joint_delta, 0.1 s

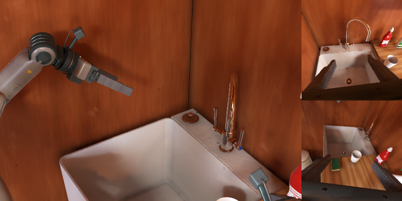R joints 49 40 -27 126 -98 80 -9, 567 -104 360, 32 73 -60, 94 -32 10, 128. L joints 14 58 17 125 -116 82 26, 593 470 347, 78 -17 -61, -6 -98 18, 96. Torso joints 872. Camera 20 -638 1122, 43 71 -55, 85 -53 -1

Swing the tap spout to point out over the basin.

R499500501500501500499500 L680477308449424566624494
